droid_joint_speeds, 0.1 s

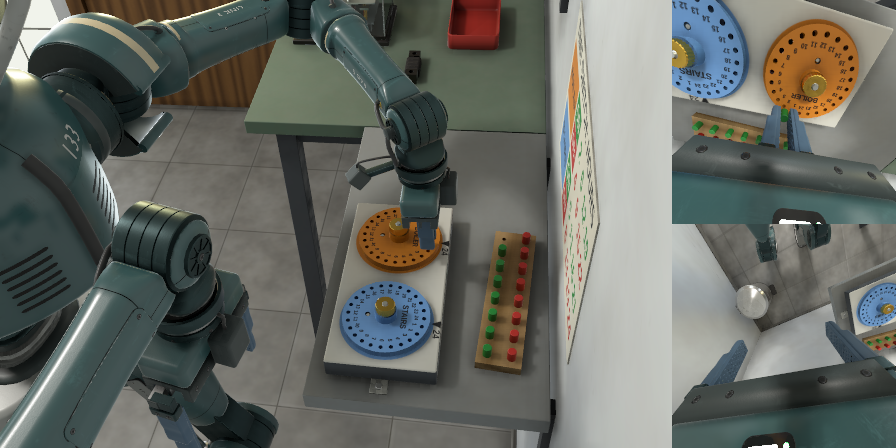R joints 102 34 -79 119 -73 100 -92, 344 -92 247, 0 0 -100, 0 100 0, 110. L joints 76 65 -84 109 -100 84 -125, 437 311 73, 6 1 -100, -19 98 0, 11. Torso joints 414. Base. Camera 653 -405 885, -31 62 -72, 93 36 -9

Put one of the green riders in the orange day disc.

[0.00, 0.00, 0.00, 0.00, 0.00, 0.00, 0.00, 0.00, -0.03, 0.01, -0.01, 0.02, -0.03, -0.04, 0.01, 0.94, 0.000, 0.000, 0.000, 0.00]
